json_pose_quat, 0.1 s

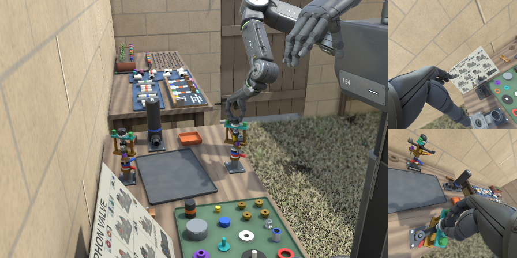R 442 -210 1051, -1 1 -100, 57 -82 -1, 20, tips 10 22 104, 20 55 105, 5 55 105, -9 36 47, -18 36 43. L 541 341 1389, 0 0 -100, -100 0 0, 81, tips 13 10 103, 18 -89 104, 3 -90 105, -11 -90 102, -24 -88 86. Base. Camera 904 849 1522, -26 -88 -40, -96 29 -3
{"right": {"position": [0.442, -0.210, 1.051], "rotation": [0.007, -0.955, -0.297, 0.001], "gripper": 0.020, "thumb": [0.010, 0.022, 0.104], "index": [0.020, 0.055, 0.105], "middle": [0.005, 0.055, 0.105], "ring": [-0.009, 0.036, 0.047], "little": [-0.018, 0.036, 0.043]}, "left": {"position": [0.541, 0.341, 1.389], "rotation": [0.001, 0.707, -0.707, -0.001], "gripper": 0.081, "thumb": [0.013, 0.010, 0.103], "index": [0.018, -0.089, 0.104], "middle": [0.003, -0.090, 0.105], "ring": [-0.011, -0.090, 0.102], "little": [-0.024, -0.088, 0.086]}, "base": [0.000, 0.000, 0.000]}

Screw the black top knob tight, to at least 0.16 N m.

{"right": {"position": [0.444, -0.211, 1.051], "rotation": [-0.001, -0.966, -0.259, 0.001], "gripper": 0.005, "thumb": [0.018, 0.041, 0.098], "index": [0.018, 0.046, 0.102], "middle": [0.005, 0.047, 0.103], "ring": [-0.009, 0.036, 0.046]}, "left": {"position": [0.542, 0.340, 1.389], "rotation": [0.000, 0.707, -0.707, -0.001]}}
